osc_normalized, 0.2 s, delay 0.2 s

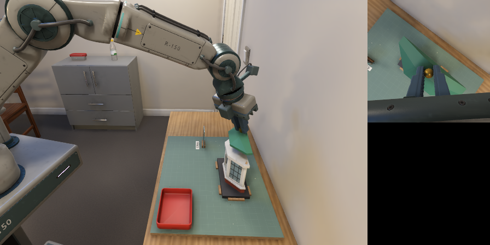R 699 306 217, 30 28 -91, 81 -58 8, 15. Camera 687 -264 554, -24 83 -51, 96 27 -1

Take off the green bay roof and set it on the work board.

[-0.062, 0.019, -0.001, -0.008, -0.001, 0.020, 1.00]
